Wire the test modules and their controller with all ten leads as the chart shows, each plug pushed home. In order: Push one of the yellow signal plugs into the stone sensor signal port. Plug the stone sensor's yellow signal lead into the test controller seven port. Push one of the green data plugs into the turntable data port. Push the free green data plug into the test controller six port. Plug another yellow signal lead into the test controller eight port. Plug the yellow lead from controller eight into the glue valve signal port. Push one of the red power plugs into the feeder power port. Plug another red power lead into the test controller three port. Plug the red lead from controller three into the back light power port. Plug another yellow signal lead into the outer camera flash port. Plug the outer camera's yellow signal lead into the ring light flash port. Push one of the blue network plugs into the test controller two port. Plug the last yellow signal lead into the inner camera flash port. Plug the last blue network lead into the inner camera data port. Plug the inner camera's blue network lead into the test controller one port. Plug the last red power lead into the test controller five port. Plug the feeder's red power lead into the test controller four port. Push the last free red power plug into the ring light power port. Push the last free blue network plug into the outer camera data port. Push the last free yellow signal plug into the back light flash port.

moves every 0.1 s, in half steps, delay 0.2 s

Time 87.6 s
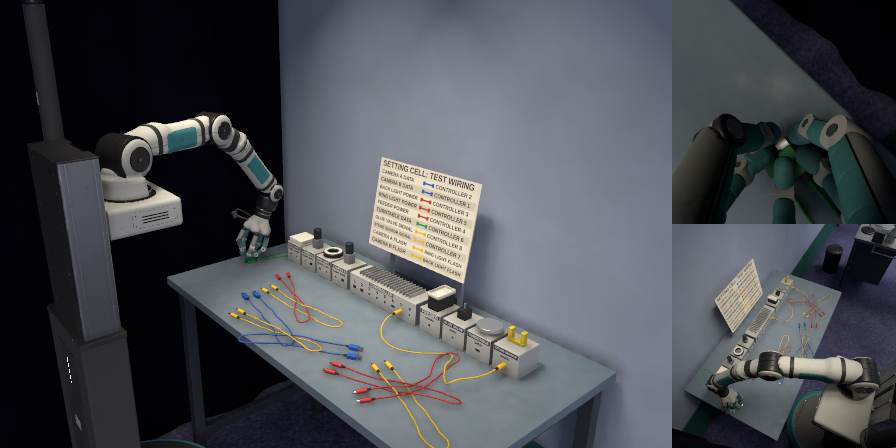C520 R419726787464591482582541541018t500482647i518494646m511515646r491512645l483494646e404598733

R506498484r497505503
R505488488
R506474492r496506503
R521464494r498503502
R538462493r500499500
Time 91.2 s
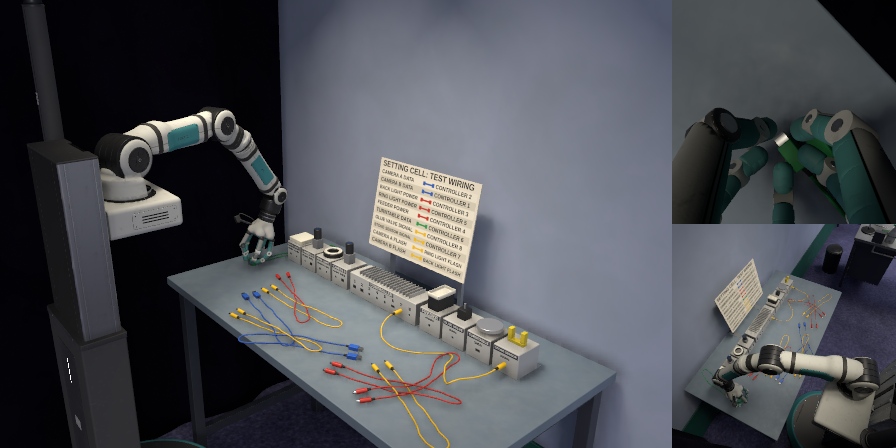C520 R424726777465591479578541547028t500477647i522493646m514515645r486518646l479493646e408594731

R502472499t500502500i499500500m499501501r501499500l501500500
R516464510t500505500i496501500m496493499r503496500l504501500
R531462520m496492498
R540462523t500501500i499501500m498494498r501499500l501500500
R538466522t500505498i494502497m495492496r504495497l506502497
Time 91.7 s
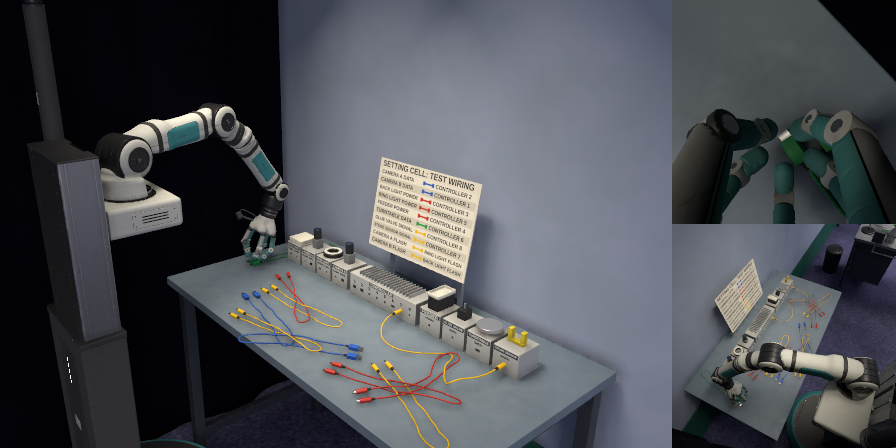C520 R426721777465591479578540547030t500479647i521493647m513521648r487518647l480493646e409591730

R522478512t500501500i499500500m500499500r501499500l501500500
hold
R499498496
Rt500499500
R499500496t500498500i502500500m501501500r499501500l498500500
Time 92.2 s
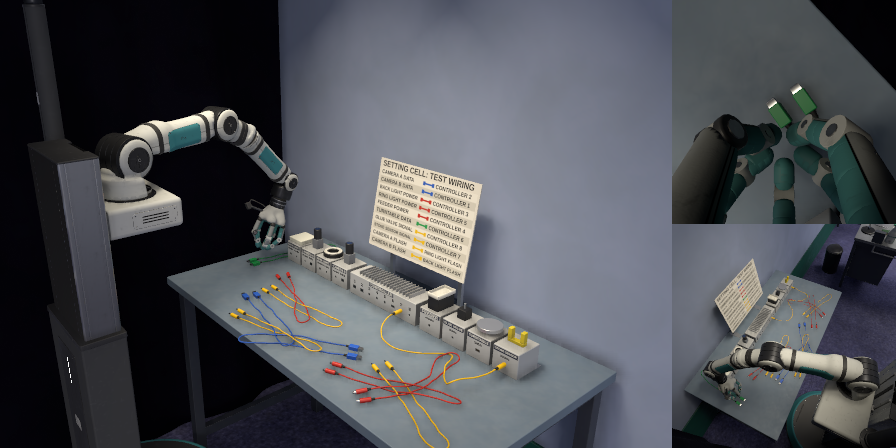C520 R434715782465591479578541547020t500483647i517494646m511515647r489515646l483494646e410593729

R496518495500496500500t500498500m501501500
R491540492500494500500t500498500
R488550489500492500500
R490548488500492500500
R493538492
R496526495502498499500
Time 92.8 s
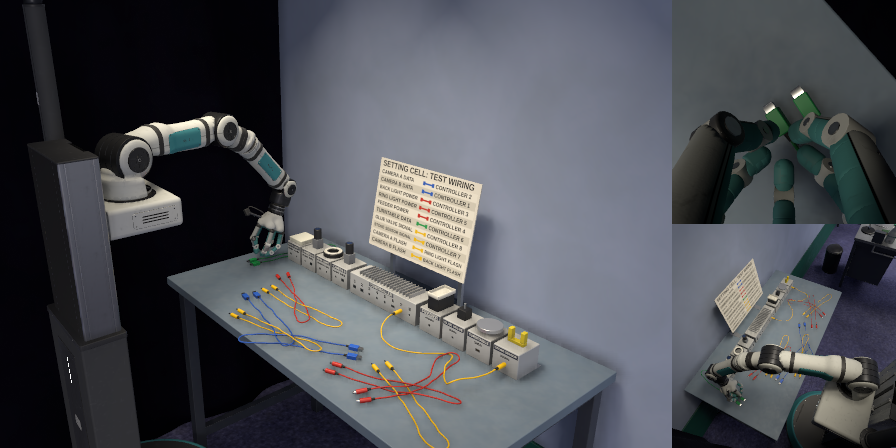C520 R432722781466591477576541550024t500480647i519494646m512516647r488516646l481494646e410599730

R497512497
R499506496
Rm501503501r500502501
hold
Rt500502500i499500500m500502501r500502501l501500500
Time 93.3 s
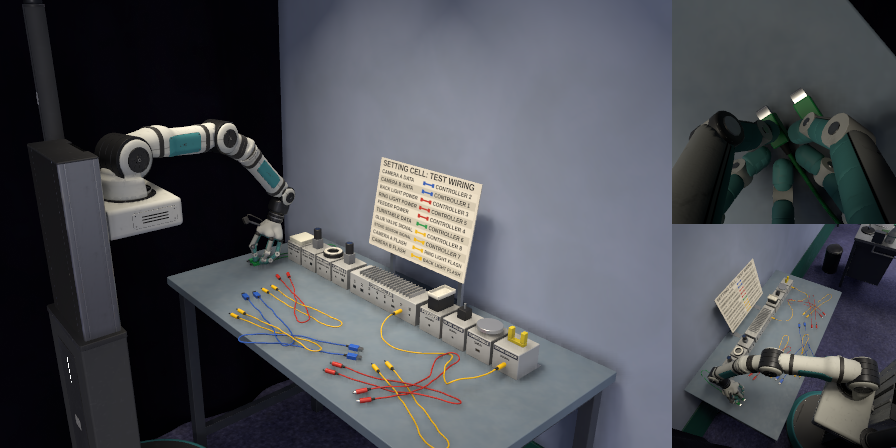C520 R432728780467591477575540552021t500480647i519494646m511514646r488514645l481494646e409604730

R496504495t500505500i496501500m498499501r502499501l504501500
Rt500505500i493502500r504496501l508502500
Rt500505500i496501500m498499501r502499501l504501500
Rt500506500i496501500m498498501r503498501l505501500
Rt500506499i496501500m497497500r503497500l500500499
Rt500506499m497497500
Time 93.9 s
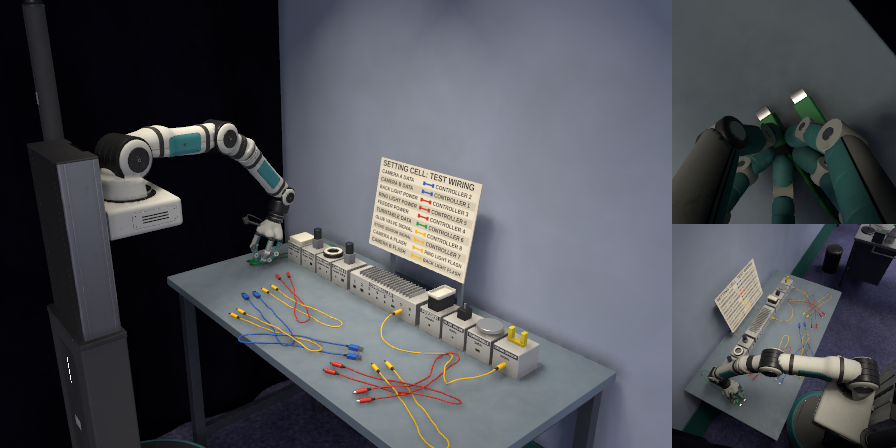C520 R431728780466591477575541552015t500483647i514495647m509512646r491511646l485495647e409604730

Rt500507496i494502497m496496497r504495497l508502497
Rt500510495i491503495m495493495r506493495l511503496
Rl510503496
Rr506493495
R496508495
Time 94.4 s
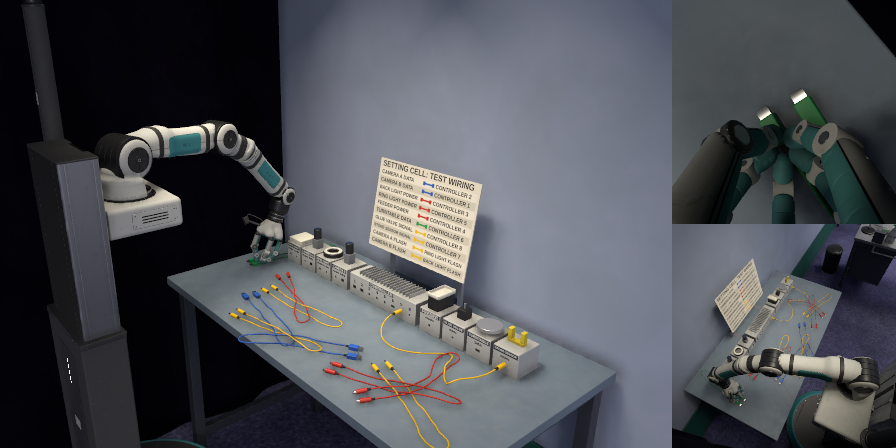C520 R431728780466591477575541552010t500486647i512496647m507509646r492510647l488496647e409604730

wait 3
R496504495
R496500495
R496490495
R497478497i491503495l509503495
R499460498t500506497i490503494m495494495r505493495l510503494
R501448496i490503494m494493495r506493495l510503494
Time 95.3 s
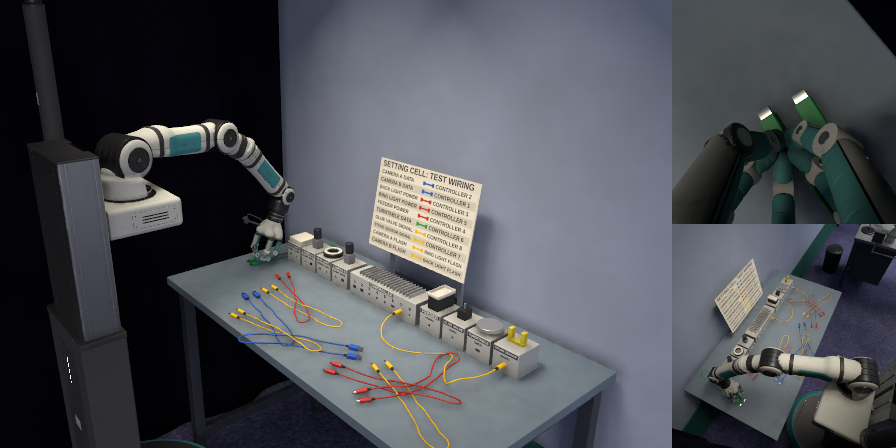C520 R431728780466591477575541552005t500490646i512496647m507508646r493508646l489496646e409603730

R501438496t500507496i489503493m493492494r507492494l511504493
R499436498t500507496i488504493m493491494r507491493l512504493
R499456498t500508495i488504492m492491493r508490492l513504492
Rr508490493
hold
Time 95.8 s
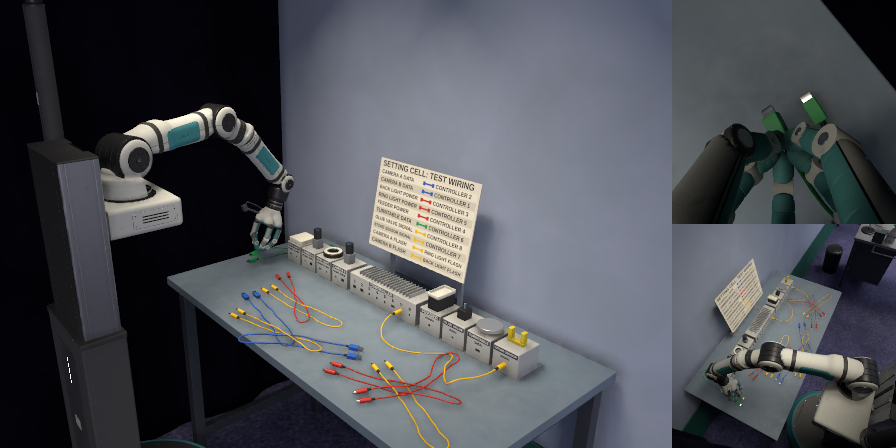C520 R431714780467592477575540552004t500491645i510497646m507508645r493508645l490497646e409590730

Rt500507496
Rt500499501i502499501m501503501r499502501l498499501
R493500490t500501500i497501499m498499499r502498499l503501499
R475508474t500505497i492503495m495494496r505493495l508503495
R458516458t500509495i486504492m492489493r508488492l514504492
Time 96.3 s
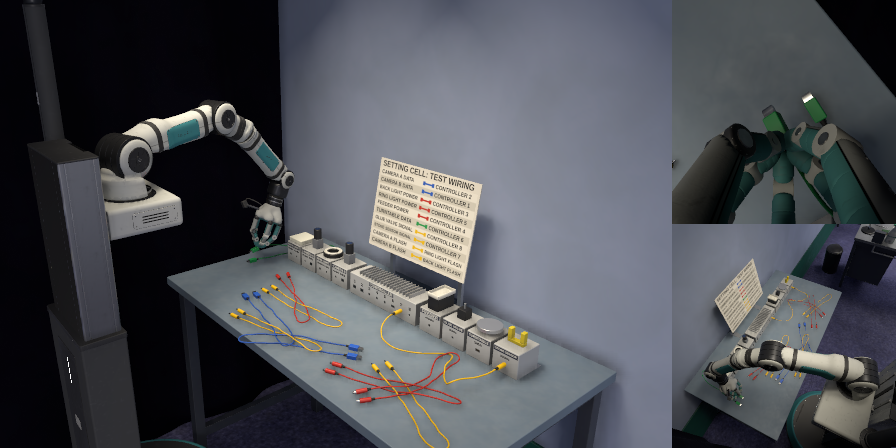C520 R431713780466591477575541552004t500490646i511497646m507508645r494508646l490497646e409589729

R452520452i487504492r508489492l513504492
R454518451
R455518453t500506496i490503494m494492494r506492494l511504494
R455518453t500499501i501500501m501501501r500501501l499500501
R455518453t500501499i498501499m500498499r501498499l502501498
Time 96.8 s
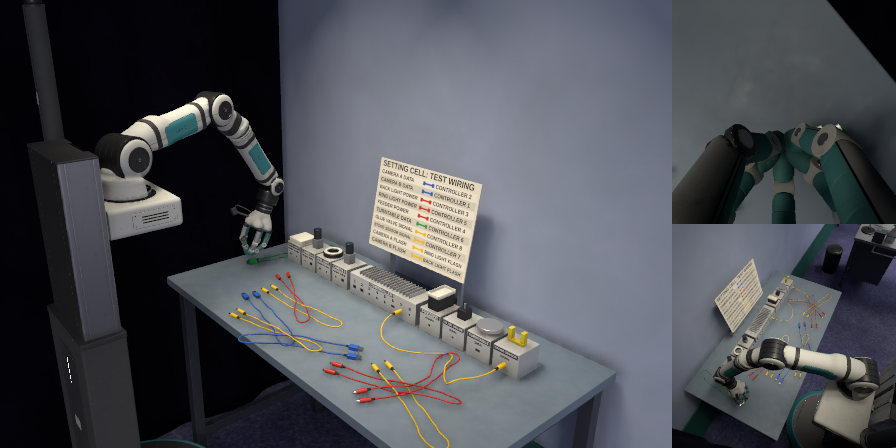C520 R422717770467591477575541552002t500491646i510497645m506508645r494507645l490497646e407581729

R455520455l503502498
R456518459
R457518463m498497498r502497498
R460518464i496502498
R466518470
